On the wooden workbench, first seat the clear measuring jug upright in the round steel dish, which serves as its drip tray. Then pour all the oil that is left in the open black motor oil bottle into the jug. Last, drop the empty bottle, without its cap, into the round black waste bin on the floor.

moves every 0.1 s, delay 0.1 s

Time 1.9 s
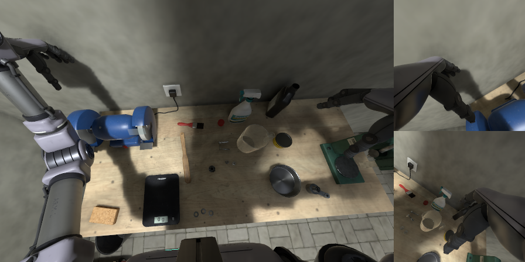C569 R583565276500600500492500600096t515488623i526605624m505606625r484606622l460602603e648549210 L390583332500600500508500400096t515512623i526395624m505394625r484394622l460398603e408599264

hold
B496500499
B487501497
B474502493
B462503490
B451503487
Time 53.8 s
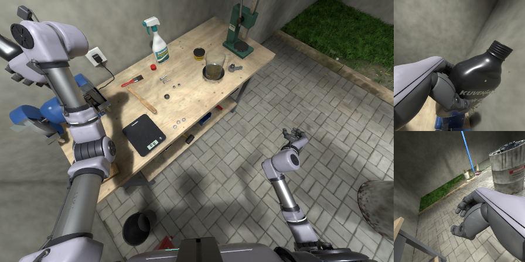C569 R621651308505552585600500494030t515524624i522569625m505569625r487570622l467571610e601638187 L364579335426549545552500586050t514487625i523423626m505422625r486422622l467428610e423604273

B479466586
B479466586
B479466587
B480467583
B480468581
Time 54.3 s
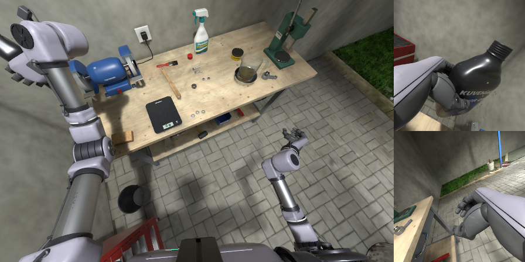C569 R621651308505552585600500494030t515524624i522569625m505569625r487570622l467571610e601638187 L365579335426549545552500586050t514487625i523423626m505422625r486422622l467428610e423604273

B480469579
B481470577
B482472572
B484474565
B485476561
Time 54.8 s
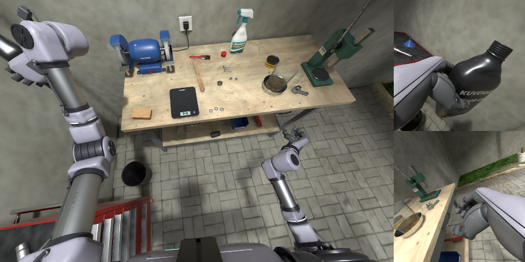C569 R621651308505552585600500494030t515524624i522569625m505569625r487570622l467571610e601638187 L365579335426549545552500586050t514487625i523423626m505422625r486422622l467428610e423604272

B486479554
B487481549
B489484543
B491487535
B493489528
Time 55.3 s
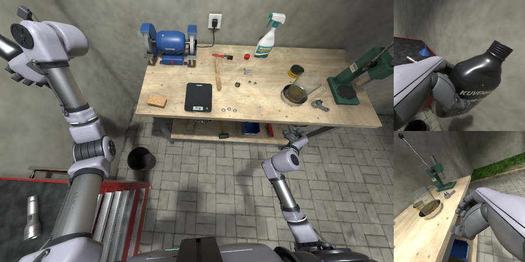C569 R621651308505552585600500494030t515524624i522569625m505569625r487570622l467571610e602638188 L365579335426549545552500586050t514487625i523423626m505422625r486422622l467428610e422604270

B494492520
B497496511
hold
hold
hold
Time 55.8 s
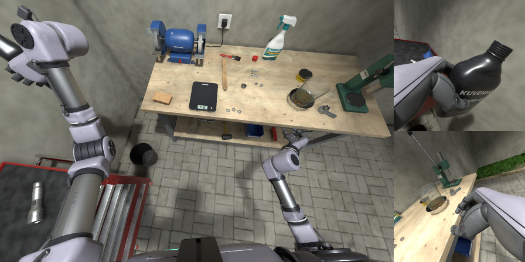C569 R621651308505552585600500494030t515524624i522569625m505569625r487570622l467571610e603638189 L364579335426549545552500586050t514487625i523423626m505422625r486422622l467428610e422604269

hold
hold
hold
hold
hold
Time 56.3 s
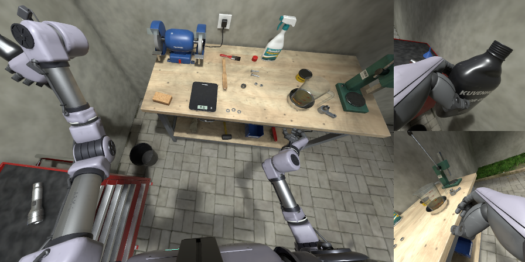C569 R621651308505552585600500494030t515524624i522569625m505569625r487570622l467571610e603638189 L364579335425549545551500586050t514487625i523423626m505422625r486422622l467428610e422604269

hold
hold
R500503500 L500503500
R500506500e500506500 L500506500e500506500
R500510500e501511500 L500510500e500511501
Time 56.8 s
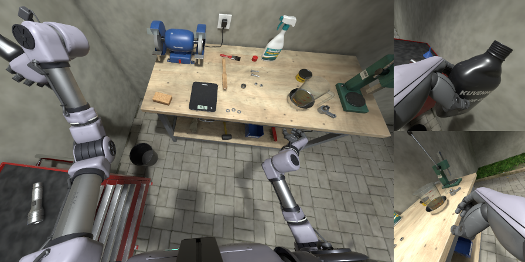C569 R621652308505552585600500494030t515524624i522569625m505569625r487570622l467571610e603638189 L365580335425549545551500586050t514487625i523423626m505422625r486422622l467428610e422604269

R500513500e501515500 L500512500e500514501
R500515500e500517500 L500515500e500516500
R500519500e500519500 L500519500e500519500
R500523500e499521500 L500523500e500522499
R500525500e498522499 L500525500e500523499
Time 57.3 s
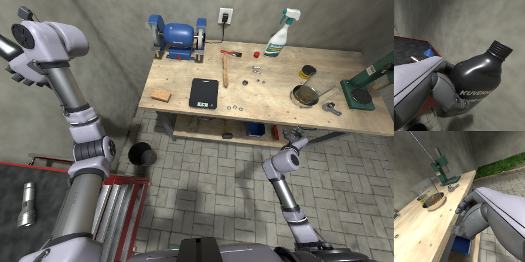C569 R621652308505552585600500494030t515524624i522569625m505569625r487570622l467571610e603637189 L365579335425549545551500586050t514487625i523423626m505422625r486422622l467428610e422603269

R500525500e498522499 L500524500e500523499
R500524500e499522500 L500524500e500523499
R500521500e500521500 L500521500e500521500
R500519500e500520500 L500519500e500520500
R500521500e500521500 L500520500e500520500
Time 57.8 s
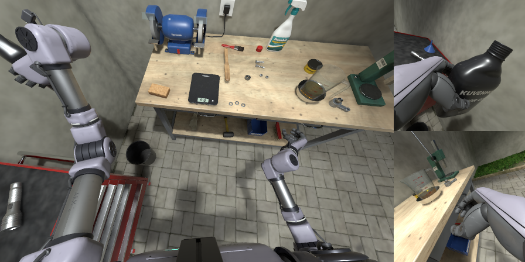C569 R621653308505552585600500494030t515524624i522569625m505569625r487570622l467571610e603637189 L365581335425549545551500586050t514487625i523423626m505422625r486422622l467428610e422603268

R500521500e500521500 L500521500e500521500
R500520500e500521500 L500520500e500520500
R500521500e500521500 L500520500e500521500
R500522500e500522500 L500522500e500522500
R500521500e500522500 L500521500e500521500
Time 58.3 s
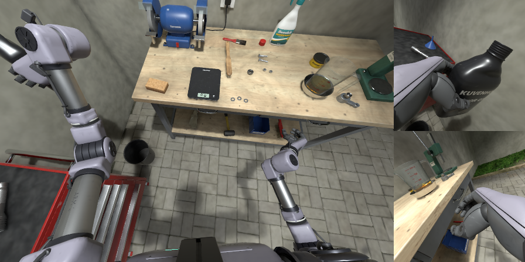C569 R621653308505552585600500494030t515524624i522569625m505569625r487570622l467571610e603637189 L365581335425549545551500586050t514487625i523423626m505422625r486422622l467428610e422603268

R500520500e500521500 L500520500e500521500
R500521500e500521500 L500520500e500520500
R500522500e500522500 L500521500e500521500
R500521500e500522500 L500521500e500521500
R500521500e500522500 L500522500e500522500
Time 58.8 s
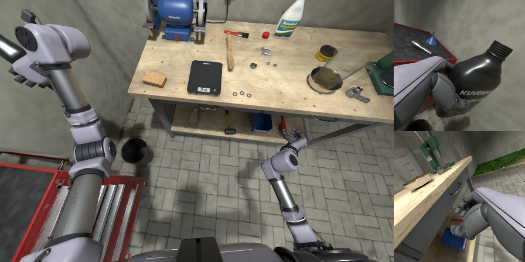C569 R621653308505552585600500494030t515524624i522569625m505569625r487570622l467571610e602637189 L365580335425549545551500586050t514487625i523423626m505422625r486422622l467428610e422603268

R500521500e500521500 L500521500e500521500
R500521500e500521500 L500520500e500521500
R500520500e500521500 L500520500e500520500
R500521500e499521500 L500521500e500521500
R500521500e500521500 L500521500e500521500
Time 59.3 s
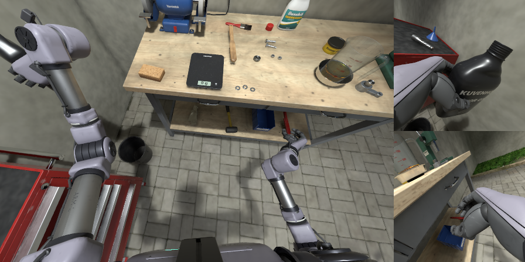C569 R621653308505552585600500494030t515524624i522569625m505569625r487570622l467571610e603637189 L365581335425549545551500586050t514487625i523423626m505422625r486422622l467428610e422603268

R500523500e499522500 L500522500e500522500
R500521500e500521500 L500521500e500521500
R500519500e500521500 L500520500e500520500
R500520500e500521500 L500520500e500520500
R500521500e500521500 L500520500e500520500
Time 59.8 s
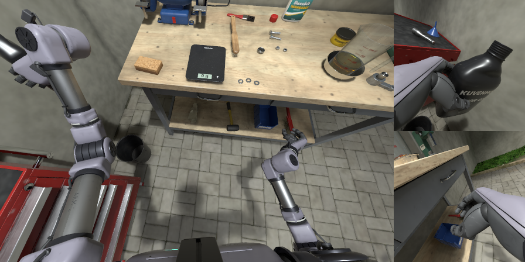C569 R621653308505552585600500494030t515524624i522569625m505569625r487570622l467571610e603637189 L365581335425549545551500586050t514487625i523423626m505422625r486422622l467428610e422604268

R500523500e499522500 L500522500e500522500
R500521500e500521500 L500521500e500521500
R500520500e500521500 L500520500e500520500
R500520501e500521500 L500520500e500521500
R500521500e500521500 L500520500e500521500
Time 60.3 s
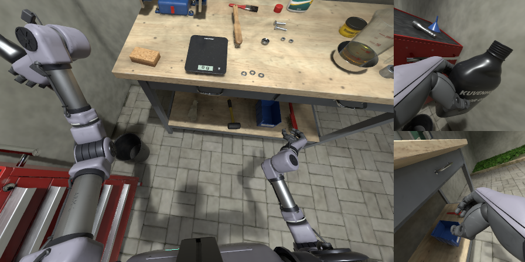C569 R621653308505552585600500494030t515524624i522569625m505569625r487570622l467571610e602637189 L365581335425549545551500586050t514487625i523423626m505422625r486422622l467428610e422604268

R500521500e500521500 L500520500e500521500
R500520500e500521500 L500520500e500520500
R500520500e500520500 L500520500e500520500
R500520500e500520500 L500521500e500520500
R500519500e500520500 L500520500e500520500
